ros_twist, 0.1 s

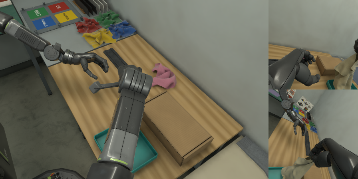R 520 -81 293, 9 18 -98, 41 89 20, 0, tips 15 52 120, 21 56 125, 3 57 125, -13 52 122, -28 54 110. L 514 128 197, 20 -84 -50, -97 -12 -19, 44, tips 15 -18 124, 21 -76 125, 4 -76 125, -13 -76 122, -27 -78 110. Base. Camera 286 -503 841, 35 55 -76, 84 -54 0

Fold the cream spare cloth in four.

right_twist: {linear: {x: 0.000, y: 0.000, z: 0.000}, angular: {x: 0.00, y: 0.00, z: 0.00}}
right_gripper: {position: 0.000}
right_thumb: {thumb_x: 0.000, thumb_y: 0.000, thumb_z: 0.000}
right_index: {index_x: 0.000, index_y: 0.000, index_z: 0.000}
right_middle: {middle_x: 0.000, middle_y: 0.000, middle_z: 0.000}
right_ring: {ring_x: 0.000, ring_y: 0.000, ring_z: 0.000}
right_little: {little_x: 0.000, little_y: 0.000, little_z: 0.000}
left_twist: {linear: {x: -0.004, y: -0.068, z: 0.038}, angular: {x: -0.03, y: 0.13, z: -0.09}}
left_gripper: {position: 0.044}
left_thumb: {thumb_x: 0.000, thumb_y: 0.000, thumb_z: 0.000}
left_index: {index_x: 0.000, index_y: 0.000, index_z: 0.000}
left_middle: {middle_x: 0.000, middle_y: 0.000, middle_z: 0.000}
left_ring: {ring_x: 0.000, ring_y: 0.011, ring_z: 0.000}
left_little: {little_x: 0.000, little_y: 0.000, little_z: 0.000}
cmd_vel: {linear: {x: 0.000, y: 0.000}, angular: {z: 0.00}}
